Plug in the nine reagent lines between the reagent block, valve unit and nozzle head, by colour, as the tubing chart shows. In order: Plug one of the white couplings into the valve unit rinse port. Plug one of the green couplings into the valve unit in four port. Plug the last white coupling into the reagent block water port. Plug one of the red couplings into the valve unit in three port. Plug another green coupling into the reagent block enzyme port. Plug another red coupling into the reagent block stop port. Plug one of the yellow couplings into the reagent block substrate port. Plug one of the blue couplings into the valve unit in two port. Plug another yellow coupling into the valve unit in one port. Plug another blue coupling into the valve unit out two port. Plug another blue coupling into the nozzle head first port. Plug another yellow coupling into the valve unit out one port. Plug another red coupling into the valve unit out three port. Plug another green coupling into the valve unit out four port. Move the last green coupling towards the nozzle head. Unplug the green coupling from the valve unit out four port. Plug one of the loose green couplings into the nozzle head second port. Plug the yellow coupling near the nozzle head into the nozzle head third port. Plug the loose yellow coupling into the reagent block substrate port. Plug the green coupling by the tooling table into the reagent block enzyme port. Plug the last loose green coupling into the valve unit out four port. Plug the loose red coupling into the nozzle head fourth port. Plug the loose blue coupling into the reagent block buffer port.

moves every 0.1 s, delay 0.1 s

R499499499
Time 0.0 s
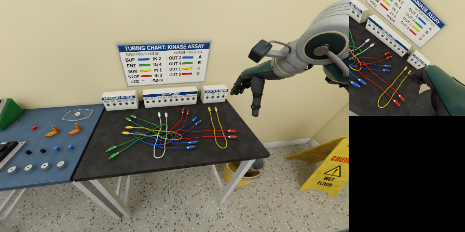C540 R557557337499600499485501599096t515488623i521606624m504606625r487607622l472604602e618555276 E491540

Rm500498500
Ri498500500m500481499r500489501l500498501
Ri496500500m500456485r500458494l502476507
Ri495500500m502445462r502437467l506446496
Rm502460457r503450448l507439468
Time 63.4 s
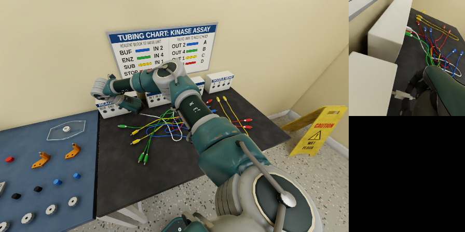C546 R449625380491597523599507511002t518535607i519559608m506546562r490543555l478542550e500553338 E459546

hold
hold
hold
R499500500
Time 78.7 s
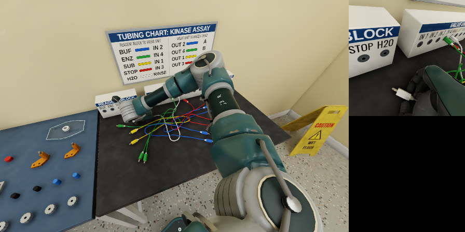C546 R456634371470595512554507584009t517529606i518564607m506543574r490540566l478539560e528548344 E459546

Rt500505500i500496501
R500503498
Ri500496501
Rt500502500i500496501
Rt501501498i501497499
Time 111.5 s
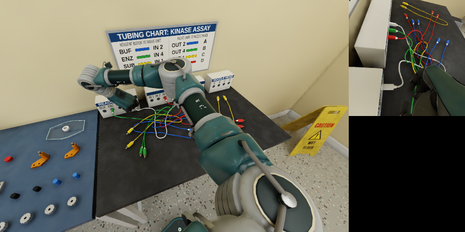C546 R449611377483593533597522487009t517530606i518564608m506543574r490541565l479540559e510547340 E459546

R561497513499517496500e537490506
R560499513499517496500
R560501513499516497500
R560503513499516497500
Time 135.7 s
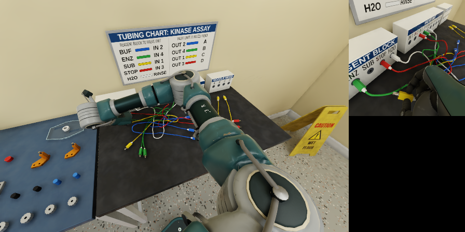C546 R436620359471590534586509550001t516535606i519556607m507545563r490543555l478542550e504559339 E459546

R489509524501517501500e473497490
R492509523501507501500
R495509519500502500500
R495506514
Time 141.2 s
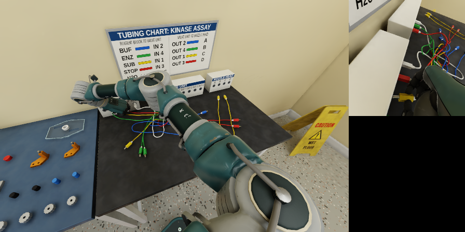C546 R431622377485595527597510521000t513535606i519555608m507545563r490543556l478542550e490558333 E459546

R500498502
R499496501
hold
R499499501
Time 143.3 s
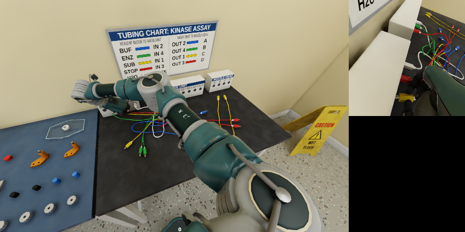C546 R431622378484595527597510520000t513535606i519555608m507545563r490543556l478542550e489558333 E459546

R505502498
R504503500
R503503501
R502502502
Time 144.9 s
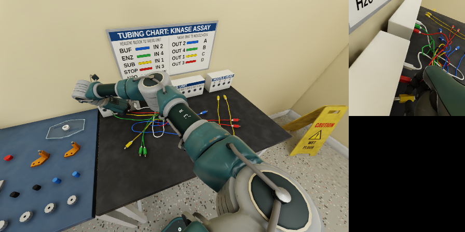C546 R431622378484595527597511520000t511535606i519555608m507545563r490543556l478542550e489559333 E459546

hold
hold
hold
R502501501
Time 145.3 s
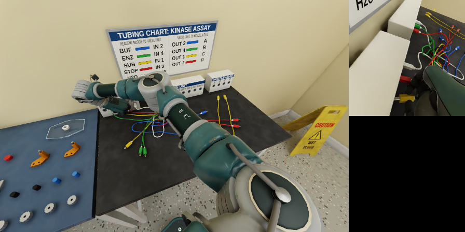C546 R431622378484595527597510520000t511535606i519555608m507545563r490543556l478542550e489559333 E459546

R503501499
R504501498
R504501497
hold
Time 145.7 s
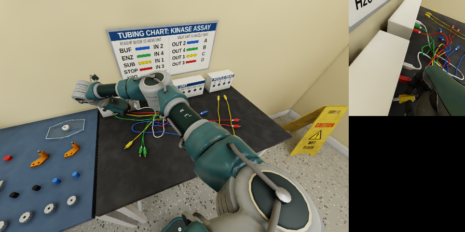C546 R432622377484595527597510520000t510535606i519554608m507545563r490543556l478542550e491558333 E459546

hold
hold
R503489492500492499500
R505478483500482498500
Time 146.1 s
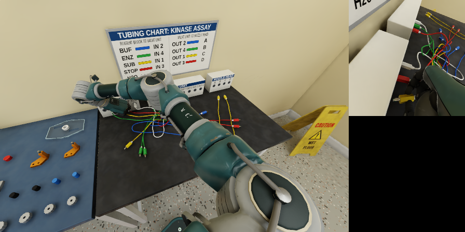C546 R432622376484595526597510522000t510535606i519554608m507545563r490543556l478542550e493557334 E459546

R506472473501471497500
R506476466501463496500
R505491462502458495500
R505508461503457495500
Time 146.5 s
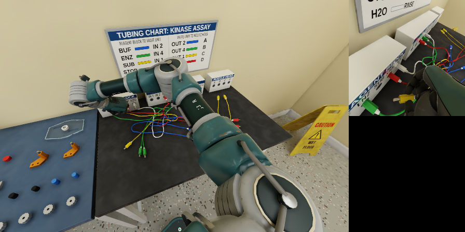C546 R434612364478596519578505563000t510535606i519555608m507545563r490543556l478542550e506548340 E459546

R505526463503459495500
R505536467503464496500
R504535474502473498500
R502525482501483499500t509520488
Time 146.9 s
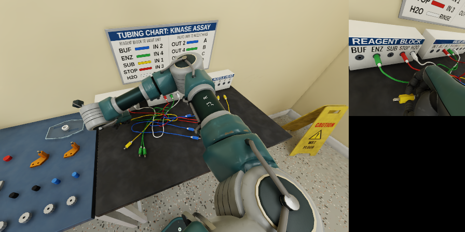C546 R436624350476597511532497595000t510535606i519555608m507545563r490543556l478542550e514551342 E459546

R501513491500492500500
R500504496500497500500t508517491i503484488m500500499
Rt507512494i502488492r500501499
Rt506509496i501490494
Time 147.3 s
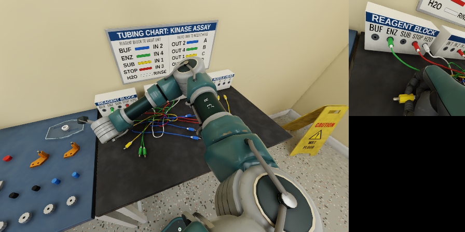C546 R436629347476597508521497598000t511535606i519555608m507545562r490543556l478542550e515552342 E459546

hold
hold
R499499500t504510495i497491495r500499500
hold
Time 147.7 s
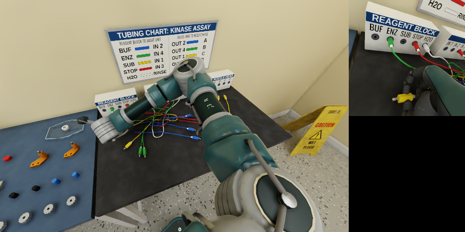C546 R436629347476597508521497598000t513535607i524554608m507545562r490544555l478542550e515552342 E459546

R499499499
Ri502489493
hold
hold
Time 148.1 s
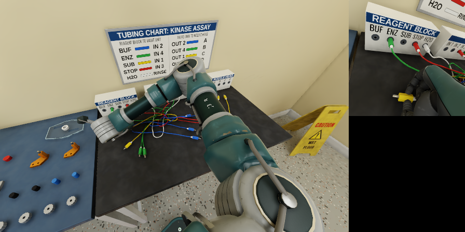C546 R436629347476597508521497598001t514534607i524555608m507545562r490543555l478542550e515552342 E459546

R499503499i495493496m500500501
R499506498
R499508498
R499508498501500500500t505510495i500490494
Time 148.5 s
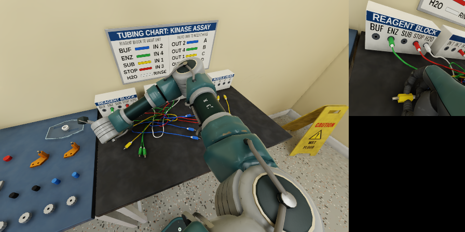C546 R436631347475597508521497598001t513534607i520556608m507545563r490543555l478542550e514553342 E459546

hold
R500501498
hold
R500500499
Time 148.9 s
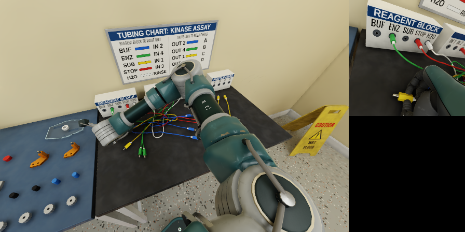C546 R436632347475597509521496598001t515534607i519556608m507545563r490543555l478542550e514554342 E459546

hold
hold
hold
hold
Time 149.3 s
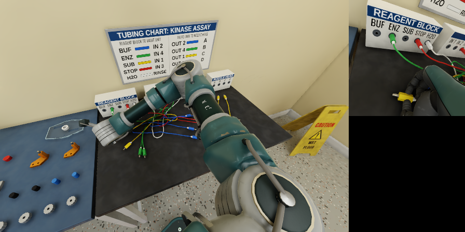C546 R436633347475597509521496598001t515534607i519556608m507545563r490543555l478542550e514554342 E459546

hold
Rt502511494i502489493
hold
hold
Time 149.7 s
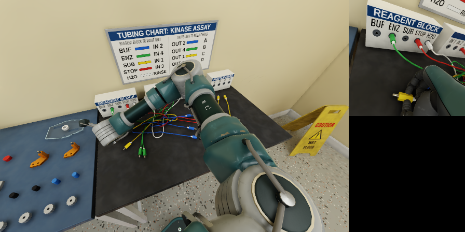C546 R436633347475597509521496598001t514534607i522555608m507545563r490543555l478542550e514554342 E459546

Rt503510495i498491495
hold
hold
Ri501489493
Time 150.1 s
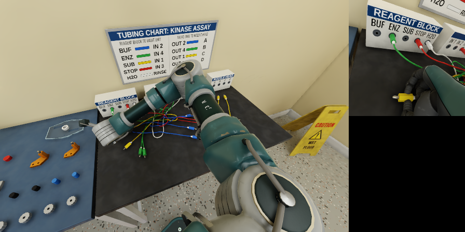C546 R436633347475597509521496598001t513534606i519556608m507545563r490543555l478542550e514554342 E459546

hold
hold
Ri498491495
hold
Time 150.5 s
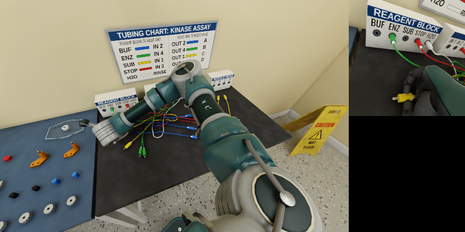C546 R436633347475597509521496598000t513535606i524554607m507545563r490543555l478542550e514554342 E459546

Rt504509496i497492496
Rt502504498i499496498
Rt500499500i501500500
Ri502500499
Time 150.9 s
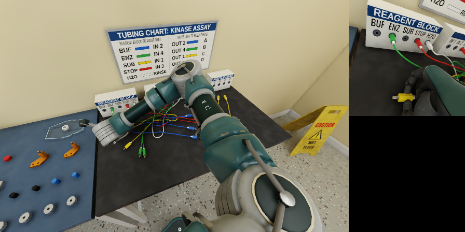C546 R436633347475597509521496598001t513534607i522556608m507545563r490543555l478542550e514554342 E459546

Rt500498500i501501499
Rt500497500i501501499
Rt501495500i500506500m500499502r500499502l500499501
Rt503493501i497509500m500499506r500499504l501498505
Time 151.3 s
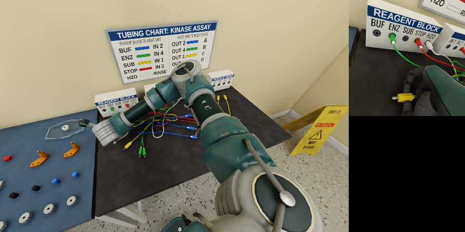C546 R436633347475597509521496598005t513531607i524557607m507545563r490543555l478542550e514554342 E459546

Rt504494500i496506500r500498507l500498503
Rt504497500i496503500m500500506r500500505l501498505
Rt503500499m499500505r500499502l500500503
Rt501503500i498500501m499500505r500500502l500500503
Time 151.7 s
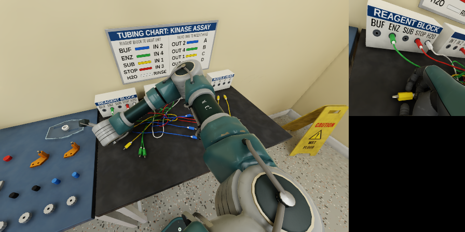C546 R436633347475597509521496598014t517525607i520565608m507544570r490541562l478539556e514554342 E459546

Rt500504500i498500500l500500502
Rr500500502
R500498499r500500502l501500501
R500494499l501500501
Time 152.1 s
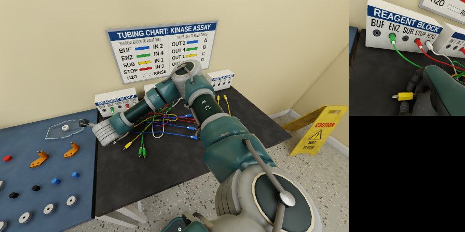C546 R436633347476597509521496598010t518529607i518565608m506544574r490541564l478540558e514554342 E459546

R500488498
R502480498500499500500r500499501l500499501
R505473498499498501500
R515474499497493502500
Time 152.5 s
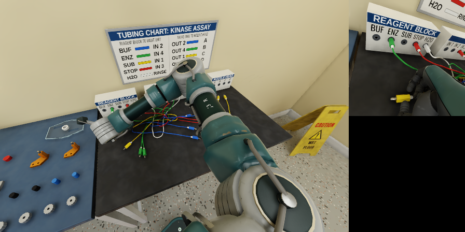C546 R436626347475596509520496598010t518530606i518565608m506544574r490540566l479539559e517550342 E459546

R528481498494487504500
R530493497494487504500
R522503496495490503500
R510506497
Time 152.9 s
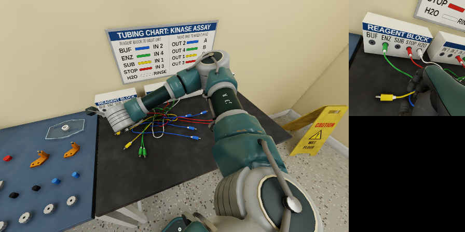C546 R446620346470595497505504600010t518530606i518565608m506544574r490540566l479539560e536548343 E459546

R502503498499498501500
hold
R500499499500500500500
R501499499
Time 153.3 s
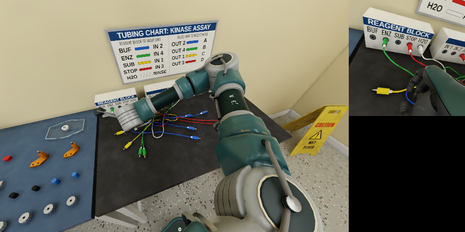C546 R448622346469595495501506600010t518530606i518565608m506544574r490540566l479539560e538549343 E459546

R500500499
R493503500502494500500
R485506502504487501500
R478510503505480502500
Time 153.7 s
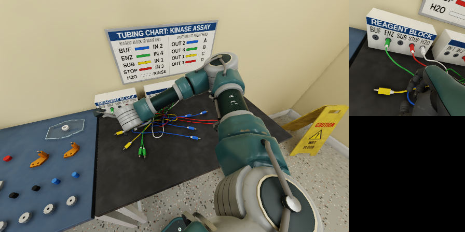C546 R445623346469595494492504600010t518530606i518565608m506544574r490540566l479539560e537549344 E459546

R474513503506477502500e494504501
R480517502505482502500
R490518500503491501500
R498517499
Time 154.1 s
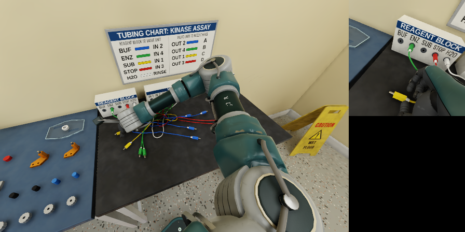C546 R437630348469595493468497595010t518530606i518565608m506544574r490540566l479539560e534552344 E459546

R500512499
R499507498
hold
hold
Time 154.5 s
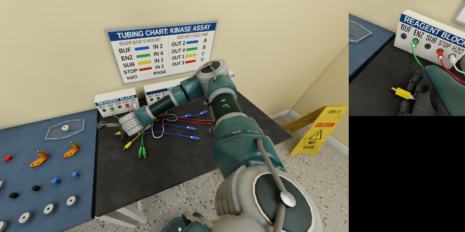C546 R436633348469595493468497595009t518530605i518565608m506544574r490540566l479539560e533554344 E459546

R500502499
Rt500500501i500498500
Rt500504501i500495500
hold
Ri500495500
Ri500495500
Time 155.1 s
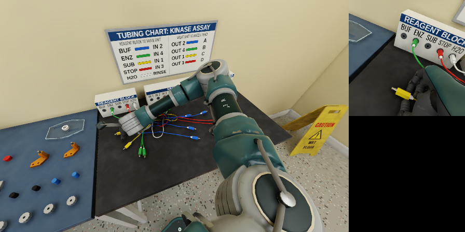C546 R436633348469595493468497595004t518533606i518561608m506544574r490540566l479539560e533555344 E459546

Rt499499500i500497499
Rt500507496i502491494m500500498r500500498l500501498
Rt501515491i503485489m500500497r500500497l501500497
Rt502520489i504481488m500500497l501501497
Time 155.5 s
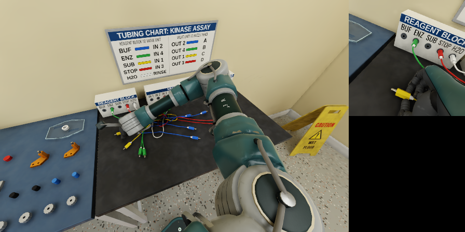C546 R437633348469595493468497595002t518534605i519558606m506544573r490540565l478539558e533555344 E459546

Rt502519490i503483490m500500497r500500497l501501497
Rm501500497r500500497
Rt502519490i503483490m501500497l500500498
Rm500500497r500500497l500500498
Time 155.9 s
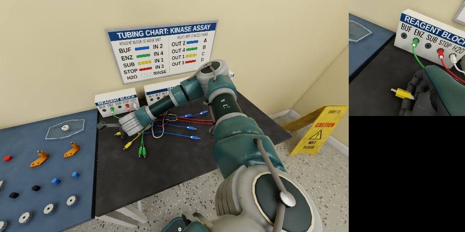C546 R437634348469595493468497595000t518536605i519557606m506544569r491540561l479540555e533555344 E459546

hold
Rt502519489i504482489m500500497r500501497l500501498
R500500499
R500495499m500500497r499501498l500501498
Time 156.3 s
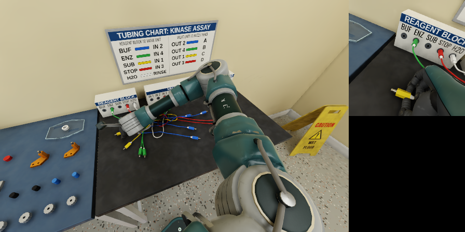C546 R437633348469595493468497595000t518536605i519557606m506544565r491541558l479541553e533555344 E459546

R500488499
R501479497500505501500t502517491i503484491m500501498r499501499l500501499
R503473495499513501500t502513494i502487494r500501499l500501499
R504475494498524502500t502509496i502491496m500501499e489489500
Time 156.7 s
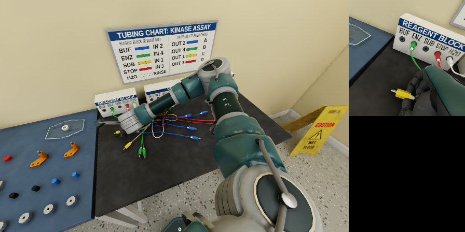C546 R437627347468594494473497596000t517536606i519557607m506545563r490542556l478542551e534551344 E459546

R504482494497534503500t503511494i501489494r500502499
R502488497496540503500t503514492i500487492
R501490501496543503500t503516491i500485491
R500492506498543504500t504518490i500483490
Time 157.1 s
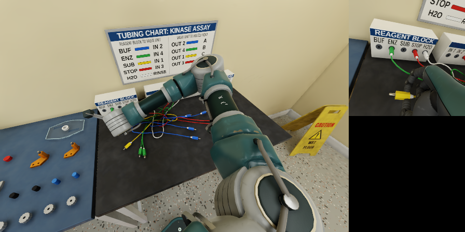C546 R438620347463593507523502597001t516535606i520557607m506545562r490543555l478542550e523551343 E459546

R498494510499543504500t505520488i504482488m500500501
R496497516499543505500t504521487i504481487
R494499520500542505500
R492502525501538504500
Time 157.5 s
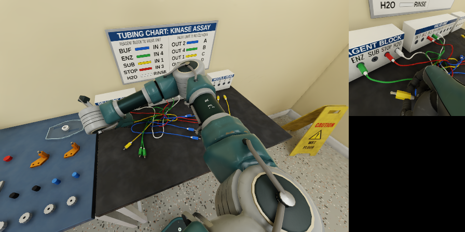C546 R438618353467591527575508565000t515536606i519556607m506545563r490543555l478542550e509555341 E459546

R490505528501533503500
R489509528501521502500e471497490
R489510525501509501500
R490508521
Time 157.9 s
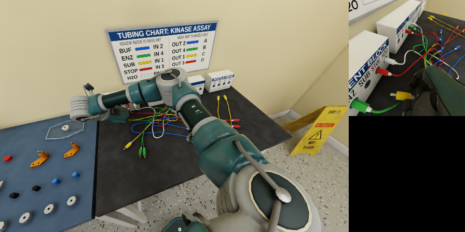C546 R434621366478589539594510531000t514536606i519556607m506545563r490543555l478542550e498556337 E459546

R493508515
R495505510t506519489
R497502506t506518490i503483490m500500499
Rt505514493i502487493
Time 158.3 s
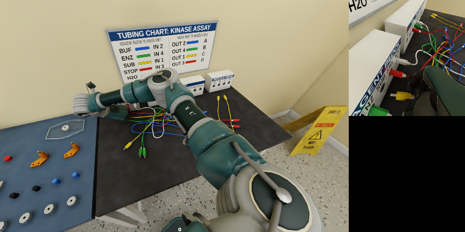C546 R431624372478589539595510531000t514536606i519556607m506545563r490543555l478542550e495558335 E459546

Rt505511495i502489495
Rt505513494i502487493
Rt505515492i501485491
R500499499500501500500i499486491
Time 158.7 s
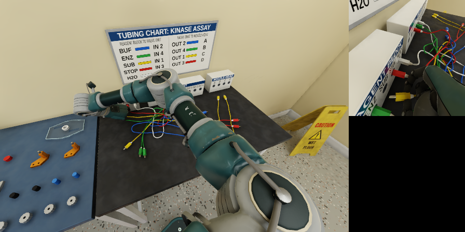C546 R431624373477589539595510531000t514536606i521556608m506545562r490543555l478542550e495558336 E459546

Rt504511495i500489494
Rt505513494i503488493
Rt505515492i503485491
R499499501500502500500t505518490i504483489
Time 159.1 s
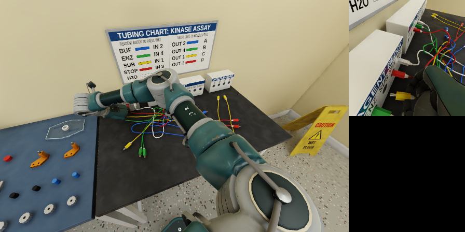C546 R431624373477589539595511530001t514535606i518556608m506545562r490543555l478542550e495558336 E459546

R499498503500505500500t505520488i504482487m500500501
R500498503500506500500
R500498503500506500500t505516492i503485491m500500499
R500498503500505499500t505511495i502489494
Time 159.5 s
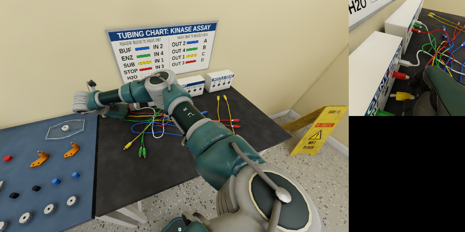C546 R431624374480589540596511524000t514536606i519556608m506545563r490543555l478542550e493559334 E459546

R500499502500503499500t505510495i502490494m500500499
R500499500500502500500i501490494m500500501
Rt504512494i500489493
hold
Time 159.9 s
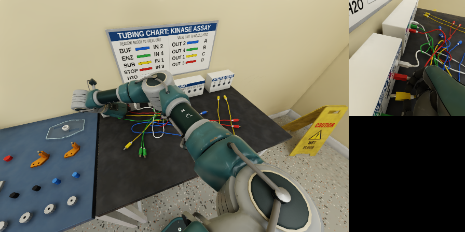C546 R431623376482589541598510520001t515535606i519556608m506545562r490543555l478542550e492559334 E459546

Rt503511495i502490495
hold
Ri502490494
R500500498
